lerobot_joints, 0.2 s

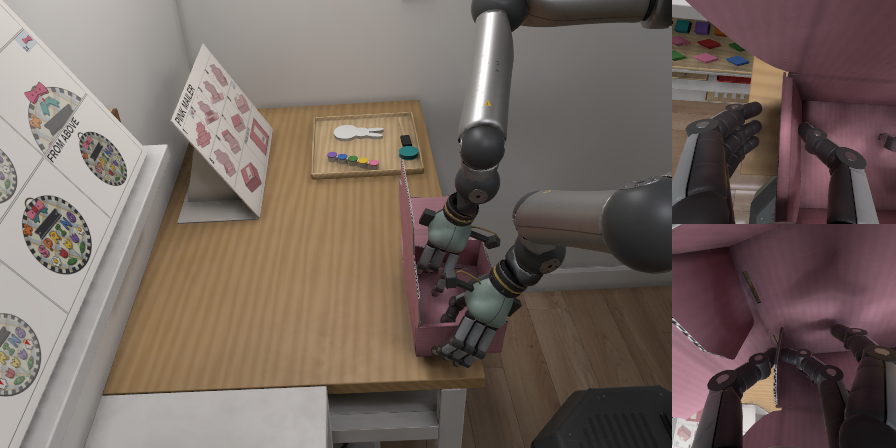R joints 92 8 -123 91 -67 -18 95, 553 -88 36, 31 -20 -93, 21 97 -13, 0, tips 0 -13 142, 23 60 146, 0 1 142, -23 21 147. L joints 89 27 -125 111 -48 -47 -105, 548 118 41, 58 -1 -81, -1 -100 0, 41, tips 0 25 146, 23 -33 146, 0 -34 146, -23 -37 146. Torso joints 769. Base. Camera 700 901 890, 2 -80 -60, -100 1 -6
{"right_j1.pos": 91.8, "right_j2.pos": 8.3, "right_j3.pos": -122.5, "right_j4.pos": 91.3, "right_j5.pos": -67.1, "right_j6.pos": -18.5, "right_j7.pos": 94.8, "right_grip.pos": 0, "right_thumb_x.pos": 0.0, "right_thumb_y.pos": -12.8, "right_thumb_z.pos": 141.8, "right_index_x.pos": 23.0, "right_index_y.pos": 59.9, "right_index_z.pos": 146.3, "right_middle_x.pos": 0.0, "right_middle_y.pos": 1.5, "right_middle_z.pos": 142.2, "right_ring_x.pos": -23.0, "right_ring_y.pos": 21.4, "right_ring_z.pos": 146.9, "left_j1.pos": 89.3, "left_j2.pos": 26.5, "left_j3.pos": -124.8, "left_j4.pos": 110.6, "left_j5.pos": -47.9, "left_j6.pos": -46.9, "left_j7.pos": -104.7, "left_grip.pos": 32, "left_thumb_x.pos": 0.0, "left_thumb_y.pos": 24.7, "left_thumb_z.pos": 146.0, "left_index_x.pos": 23.0, "left_index_y.pos": -33.1, "left_index_z.pos": 146.3, "left_middle_x.pos": 0.0, "left_middle_y.pos": -33.5, "left_middle_z.pos": 146.3, "left_ring_x.pos": -23.0, "left_ring_y.pos": -37.2, "left_ring_z.pos": 146.5, "t1.pos": 769.3, "forward.pos": 0.0, "left.pos": 0.0, "turn_left.pos": 0.0}

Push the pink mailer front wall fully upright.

{"right_j1.pos": 89.7, "right_j2.pos": 4.8, "right_j3.pos": -124.4, "right_j4.pos": 86.7, "right_j5.pos": -68.9, "right_j6.pos": -18.0, "right_j7.pos": 94.8, "right_grip.pos": 0, "right_thumb_x.pos": 0.0, "right_thumb_y.pos": 8.1, "right_thumb_z.pos": 130.2, "right_index_x.pos": 23.0, "right_index_y.pos": 62.5, "right_index_z.pos": 147.8, "right_middle_x.pos": 0.0, "right_middle_y.pos": -20.9, "right_middle_z.pos": 128.2, "right_ring_x.pos": -23.0, "right_ring_y.pos": 21.3, "right_ring_z.pos": 146.9, "left_j1.pos": 89.3, "left_j2.pos": 26.7, "left_j3.pos": -125.0, "left_j4.pos": 109.5, "left_j5.pos": -47.3, "left_j6.pos": -46.4, "left_j7.pos": -105.5, "left_grip.pos": 19, "left_thumb_x.pos": 0.0, "left_thumb_y.pos": 20.9, "left_thumb_z.pos": 144.9, "left_index_x.pos": 23.0, "left_index_y.pos": -29.5, "left_index_z.pos": 146.2, "left_middle_x.pos": 0.0, "left_middle_y.pos": -28.5, "left_middle_z.pos": 146.3, "left_ring_x.pos": -23.0, "left_ring_y.pos": -32.2, "left_ring_z.pos": 146.5, "t1.pos": 767.8, "forward.pos": 0.0, "left.pos": 0.1, "turn_left.pos": 0.0}
